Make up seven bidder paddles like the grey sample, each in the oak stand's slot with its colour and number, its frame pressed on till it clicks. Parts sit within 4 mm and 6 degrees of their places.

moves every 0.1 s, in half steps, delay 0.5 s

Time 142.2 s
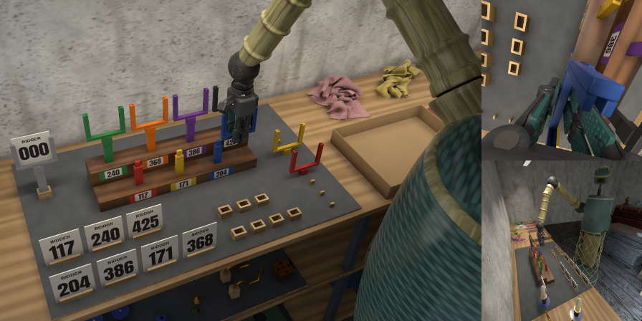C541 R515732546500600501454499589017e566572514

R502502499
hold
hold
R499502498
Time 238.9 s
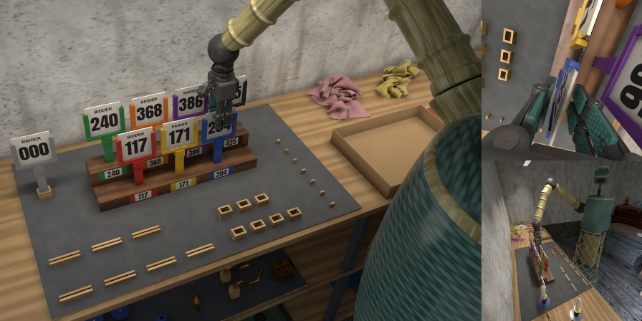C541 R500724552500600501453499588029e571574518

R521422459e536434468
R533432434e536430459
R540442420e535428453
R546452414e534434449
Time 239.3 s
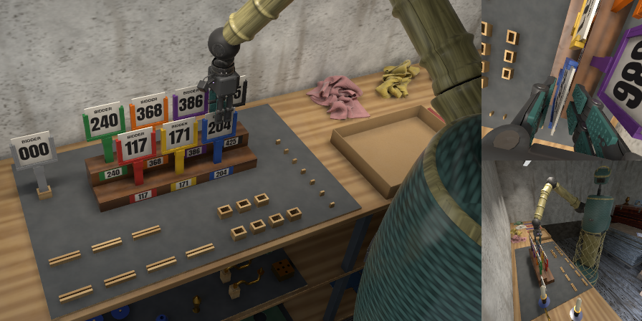C541 R501718551500600501454499589029e573572518

R543456418e532440450
R538462425499500498540e530448455
R529472444499500498540e522462468
R519484465499500498540e515478480
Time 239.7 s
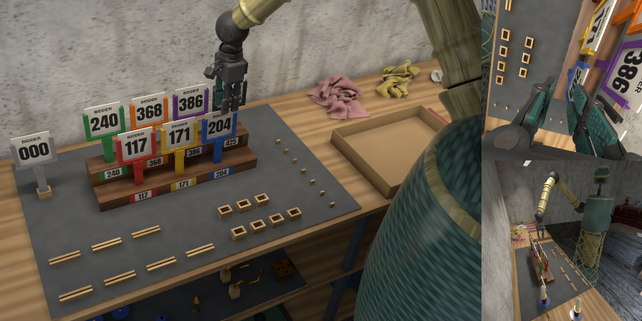C541 R506702541499600501453499588029e581558511

R508494485499500498540
R501500497498500501540
R500500500498500501530
hold
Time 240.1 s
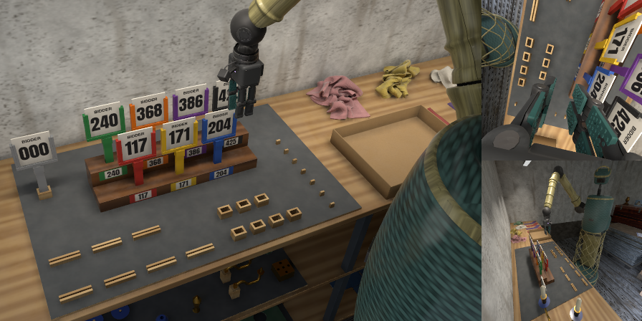C541 R515693525499600501452498588034e588545500

R499498498
hold
hold
hold
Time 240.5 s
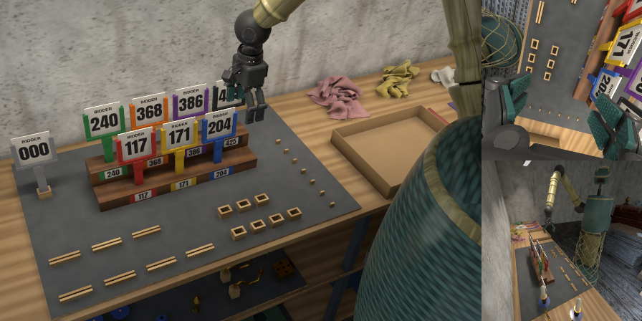C541 R516691522499600501453499588105e591542497

hold
hold
hold
hold
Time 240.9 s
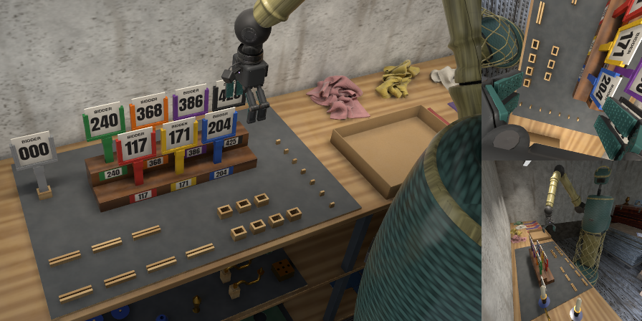C541 R516691522499600501452499588112e591542498

hold
hold
hold
hold
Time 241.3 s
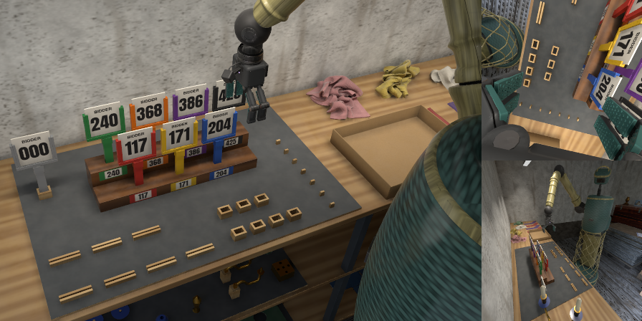C541 R516691522499600501452499588112e591542498

hold
hold
hold
hold
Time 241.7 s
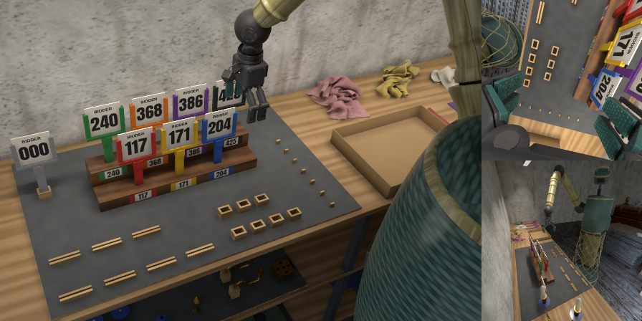C541 R516691522499600501452499588112e591542498

done
